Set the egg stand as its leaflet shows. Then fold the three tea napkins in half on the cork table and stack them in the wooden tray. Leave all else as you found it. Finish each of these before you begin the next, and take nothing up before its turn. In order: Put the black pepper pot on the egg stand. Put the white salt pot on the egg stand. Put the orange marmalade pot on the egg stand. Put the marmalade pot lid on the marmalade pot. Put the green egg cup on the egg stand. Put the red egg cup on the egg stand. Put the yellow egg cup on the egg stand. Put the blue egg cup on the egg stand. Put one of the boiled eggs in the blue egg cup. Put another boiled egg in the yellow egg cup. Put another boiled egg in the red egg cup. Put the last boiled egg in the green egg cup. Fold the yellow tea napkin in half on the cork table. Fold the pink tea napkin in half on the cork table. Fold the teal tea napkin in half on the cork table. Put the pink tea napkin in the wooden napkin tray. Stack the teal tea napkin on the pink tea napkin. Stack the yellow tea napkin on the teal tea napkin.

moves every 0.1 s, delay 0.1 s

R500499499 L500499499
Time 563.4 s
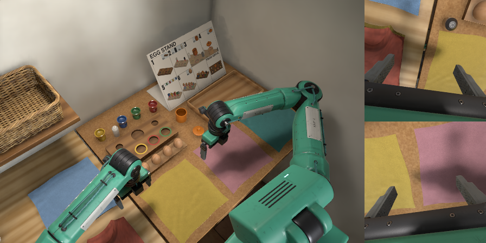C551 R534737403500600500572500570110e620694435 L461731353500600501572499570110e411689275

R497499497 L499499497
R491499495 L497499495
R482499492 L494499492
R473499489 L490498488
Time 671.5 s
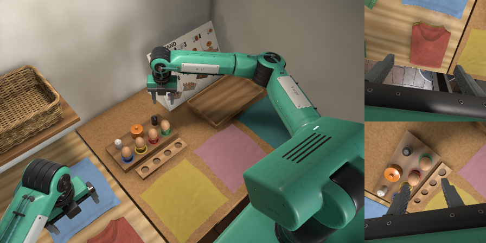C551 R484710442500600500600500499058e577659436 L431686319500600500572500570110e410650230

R502483499e498482499 L501484499e500481501
R501490499e497489499 L501490499e500489501
Le500496503
hold
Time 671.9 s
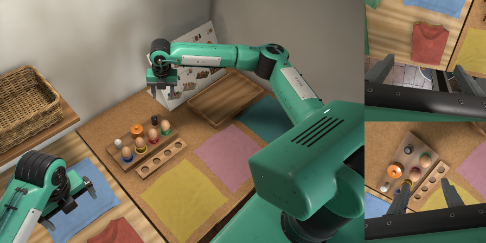C551 R484703441500600500600500499058e577651436 L431679319500600500572500570110e410642230

hold
hold
L502498499
R502498499 L503499499500501500500
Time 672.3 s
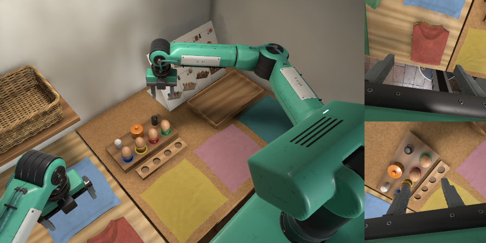C551 R484703441500600500600500499058e577651436 L431679319500600500572500570110e410642230

R504500496500501500500 L505501500500502500500
R507502492500503500500 L508505501500505500494
R510505488500504500500 L512509501500508500500
R513507483500505500497 L516513501500511500488
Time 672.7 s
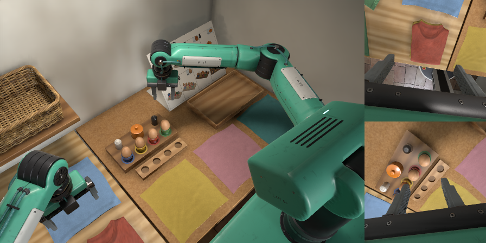C551 R485703440500600500600500497058e578652436 L433680319500600500574500567110e410642230

R516510478500507500500 L519516501500514500500
R519511474500508500496 L522519502500516500482
R521513471500509500500 L524520503500517500500
R523514469500510500500 L524521503500517500494
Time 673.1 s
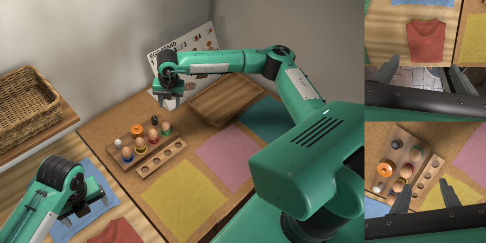C551 R491708431500600500599500487052e584654437 L440687320500600500586500552092e409645233

R524515468500511500500 L525521502501517500500
R524514468499510500496 L524521502501518500494
R524515468499510500500 L524521502500518499500
R523514468500510500497 L524520502500517499494
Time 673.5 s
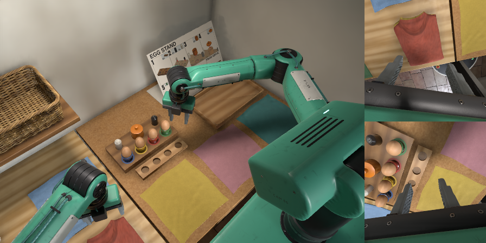C551 R501714419500600501596500473048e592658437 L450697322500600500596500529080e409649238

R523515468500510500500 L524521503500517500500e499507519
R523514468500510500500 L524521502500517500493e499508518
R524515468499511500500 L524521502500517500500
R523514468499511500496 L524520502500517500494
